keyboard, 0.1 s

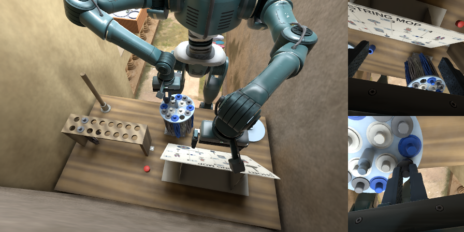R -23 611 436, 0 100 1, -100 0 2, 12. L 128 467 154, 1 100 0, -99 1 14, 110. Base. Camera 841, 1 87 49, 100 -2 0

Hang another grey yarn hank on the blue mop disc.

R> r7 x12
